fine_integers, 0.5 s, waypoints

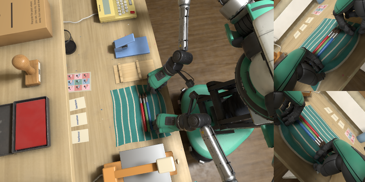R 472 -88 775, 0 1 -100, 96 28 0, 9, tips 15 32 125, 24 55 125, 6 56 125, -10 40 66, -21 39 60. L 472 72 775, 0 0 -100, -96 29 0, 9, tips 15 -32 125, 21 -57 125, 4 -56 125, -12 -57 122, -28 -59 109. Base. Camera 613 224 1651, -5 -34 -94, -99 15 0
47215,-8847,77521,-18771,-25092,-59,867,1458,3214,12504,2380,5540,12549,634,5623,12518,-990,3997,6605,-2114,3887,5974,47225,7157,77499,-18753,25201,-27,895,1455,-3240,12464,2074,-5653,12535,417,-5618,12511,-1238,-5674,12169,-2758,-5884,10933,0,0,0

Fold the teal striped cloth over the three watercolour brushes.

48582,-8883,79162,-18824,-25083,-47,0,1604,4579,12175,2275,4814,12295,597,5055,12334,-987,3996,6133,-2021,3992,5438,48593,7113,79184,-18752,25189,-25,0,1609,-4970,11940,2073,-4835,12303,418,-5232,12399,-1238,-5073,12169,-2758,-5283,10933,-2,-43,-2
